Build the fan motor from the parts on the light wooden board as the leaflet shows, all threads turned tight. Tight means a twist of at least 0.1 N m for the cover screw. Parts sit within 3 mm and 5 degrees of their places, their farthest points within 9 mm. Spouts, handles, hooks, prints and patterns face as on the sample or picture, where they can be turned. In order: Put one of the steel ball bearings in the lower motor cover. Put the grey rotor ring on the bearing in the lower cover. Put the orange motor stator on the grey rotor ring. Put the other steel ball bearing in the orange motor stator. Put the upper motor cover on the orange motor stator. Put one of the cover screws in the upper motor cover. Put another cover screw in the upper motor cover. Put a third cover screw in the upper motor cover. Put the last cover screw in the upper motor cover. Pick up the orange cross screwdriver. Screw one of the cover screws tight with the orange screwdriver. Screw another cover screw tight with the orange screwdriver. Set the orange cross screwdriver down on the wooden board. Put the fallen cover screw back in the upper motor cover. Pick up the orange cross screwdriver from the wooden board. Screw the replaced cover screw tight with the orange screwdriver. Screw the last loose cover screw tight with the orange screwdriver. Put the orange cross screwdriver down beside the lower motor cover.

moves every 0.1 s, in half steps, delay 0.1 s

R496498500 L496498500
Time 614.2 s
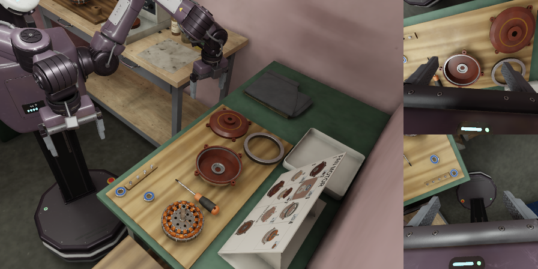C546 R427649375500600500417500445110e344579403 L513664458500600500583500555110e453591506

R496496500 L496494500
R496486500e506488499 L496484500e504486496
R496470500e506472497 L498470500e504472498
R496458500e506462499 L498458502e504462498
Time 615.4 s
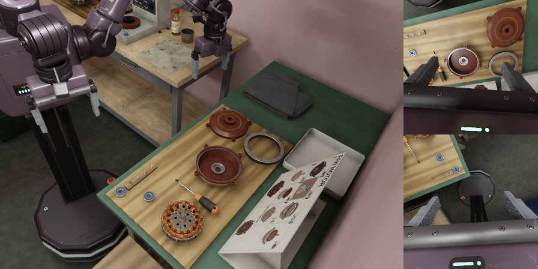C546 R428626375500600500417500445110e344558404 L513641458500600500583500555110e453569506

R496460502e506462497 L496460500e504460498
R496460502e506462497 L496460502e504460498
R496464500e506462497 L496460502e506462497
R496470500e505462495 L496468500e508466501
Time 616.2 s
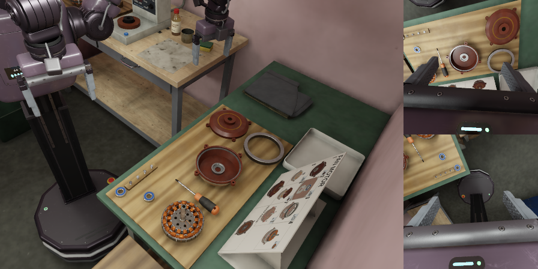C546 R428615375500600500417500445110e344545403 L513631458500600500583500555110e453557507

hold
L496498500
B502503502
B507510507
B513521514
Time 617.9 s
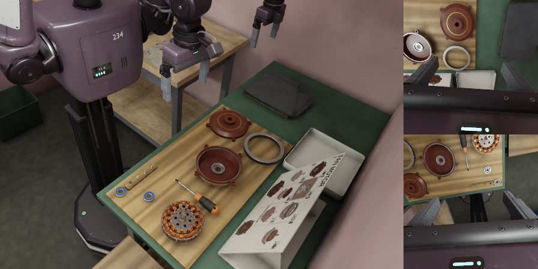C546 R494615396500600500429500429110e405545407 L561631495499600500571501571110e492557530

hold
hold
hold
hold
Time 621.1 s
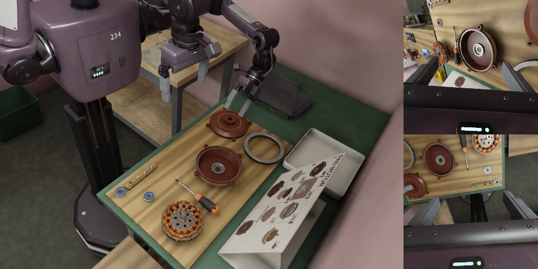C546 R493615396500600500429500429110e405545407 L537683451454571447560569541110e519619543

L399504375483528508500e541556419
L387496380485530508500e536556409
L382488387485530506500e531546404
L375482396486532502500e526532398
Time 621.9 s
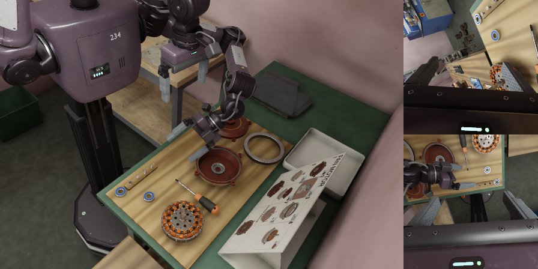C546 R493615396500600500429500429110e405545407 L484681399425556465562578491110e533637496

L365482463493536489500e495480388
L370488477492536487500e488476393
L378494488492534485500e480472400
L387500501494532483500e475464404
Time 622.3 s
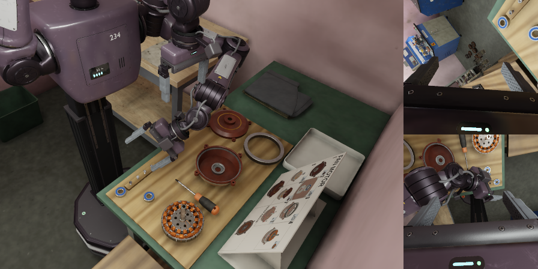C546 R493615396500600500429500429110e406546407 L455678391423561483563571469110e531632472

L396506510496530480500e469458409
L419516513495528474500e466450415
L463526510496524466500e467436427
L512528503498518462500e472428449
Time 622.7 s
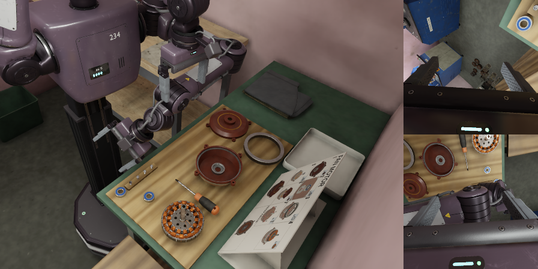C546 R493615396500600500429500429110e406545407 L436680392431572496565560454110e526625458

L542524495499512460500e471428461
L553520492499508460500e472430469
L557516491498506462500e473438477
L557510491498504464500e474446481
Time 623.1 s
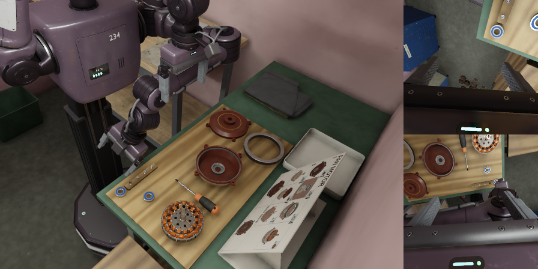C546 R493615396500600500429500429110e406546407 L443686392455589502575539446110e519609448

L555504492498504466500e472448483
L553500490499502470500e472450487
L549496490497502472500e475458491
L543494491497502476500e477466493
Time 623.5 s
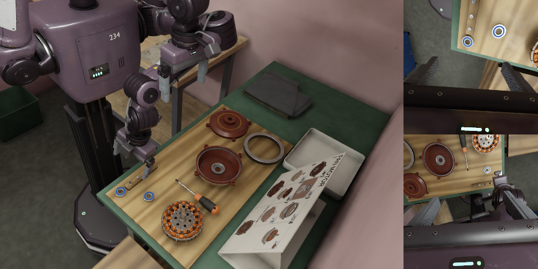C546 R493615396500600500429500429110e406545407 L456687389479598502581518444110e513597445

L540492493498500480500e477470493
L532492494498500482500
L524494495498500486500
L516496498501500492500
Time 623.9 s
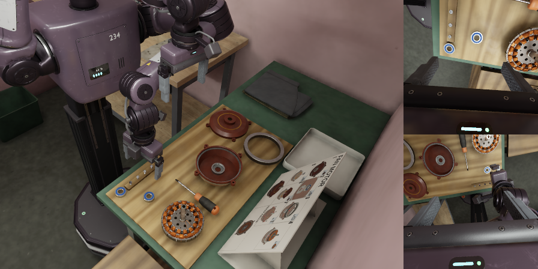C546 R493615396500600500429500429110e406546407 L466685387497600500582503443110e508589443

L510496501500500496500
hold
L498498502500500498500
hold
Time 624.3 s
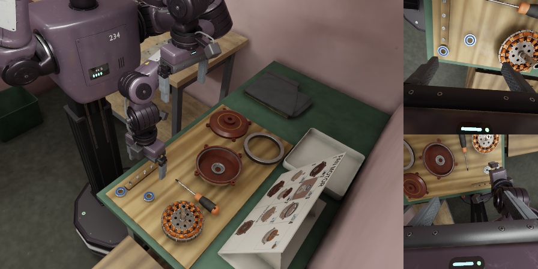C546 R493615396500600500429500429110e406546407 L468685387500600500582500443110e508589444

hold
hold
hold
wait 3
R487500489500512500460 L498514504500500500460
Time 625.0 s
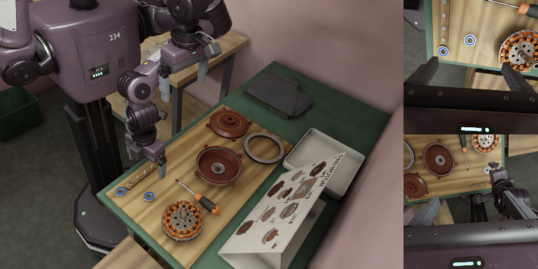C546 R493615396500600500429500429110e406546407 L468685387500600500582500443110e508589443

R475502475500526500460 L498532504500500500460
R463506458500540500460 L496552500500500500460e498526486
R451508443500554500500 L496568500e496532482
R444508436500560500460 L496576500500500500460
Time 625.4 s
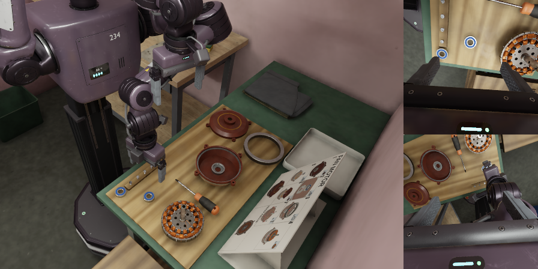C546 R487616388500600500414500448094e400545403 L468694387500600500582500443092e507594440

R444510434500562500460 L498578502500502500471
R444510436500564500466e478508450 L498568502
R444510436498564500500e480514436 L498554504498500500500
R446510438498562500500e482520434 L500540502
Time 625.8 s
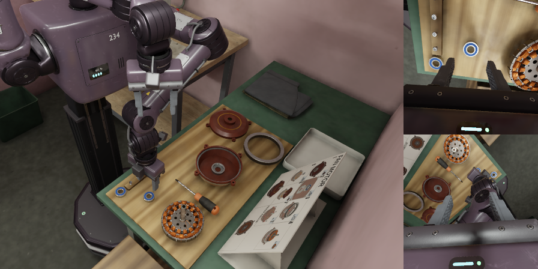C546 R477618375501600501401501489056e395545396 L467709387500600501581500442055e507602437

R446510438500562502500e482526432 L500528502
R444514438500564502500e480528436
R447522440500564500500 L498502502
R451532445498564500500
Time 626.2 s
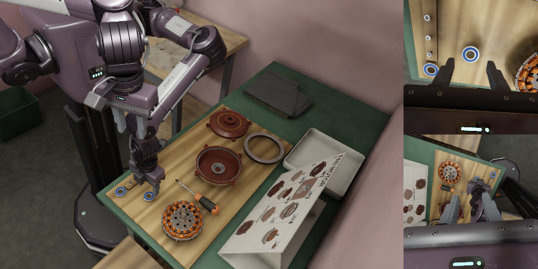C546 R465621360500600501407500537039e388550381 L467715387500600500582500442055e506606436

R456540451498562502500
R461554456500562502500
R467568460500564500500
R472580467498562500500
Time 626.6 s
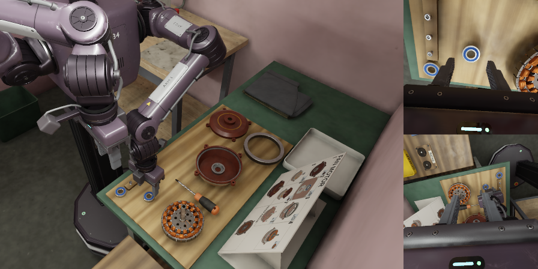C546 R455631348500600501436500576039e381556370 L467716387500600500582500442055e506606436

R475590473498560500500 L500498502
R482596480500556500500e493546457
R486598487500550500500e499548460
R489598491498548500500e501562454
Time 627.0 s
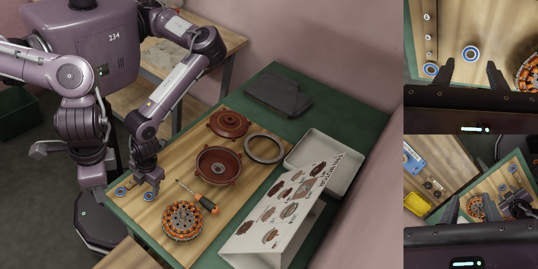C546 R449654340500600501481499598039e377569357 L467716387500600500582500442055e507606436

R491600491498548500500e503566453
R491600491500548498500e503572455
R489596491500546498500e502568464
R489584491500540500500e505564471
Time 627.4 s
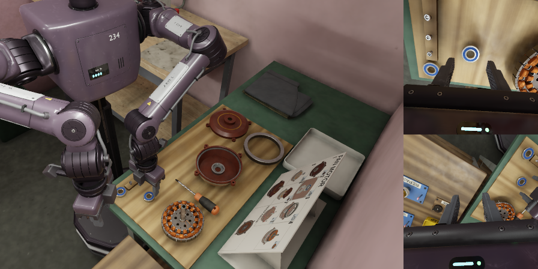C546 R447674338500600500514500599039e377581350 L467715387500600500582500442055e507606436

R491570495500534500500e505554477
R496552496498526500500e506538485
R498534498498516500500e505528489
R498516502500508498500
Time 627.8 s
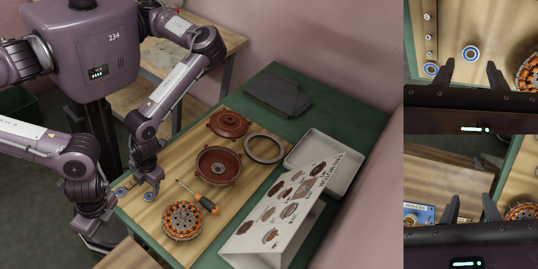C546 R445691335500600500541500591039e377594344 L467716387500600500582500442055e507606436

hold
R500498502500500500500
hold
hold
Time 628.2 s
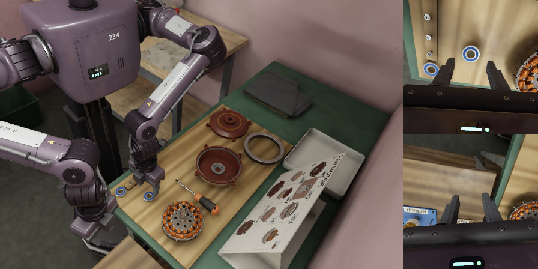C546 R445693335500600500543499590039e377595344 L467715387500600500582500442055e507606436

hold
hold
R499496506 L500498504
hold
R501496506
